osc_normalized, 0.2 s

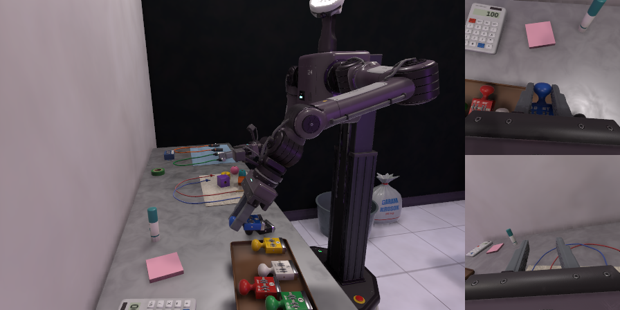R 498 95 141, 94 34 -4, 33 -92 -22, 45. L 543 525 99, 57 -3 -82, -6 -100 0, 28. Camera 651 1122 435, -17 -95 -27, -98 18 -3

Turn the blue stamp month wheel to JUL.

[0.000, 0.000, 0.000, 0.000, 0.000, 0.000, 0.19, 0.070, -0.254, 0.053, -0.001, 0.001, 0.073, 0.99]
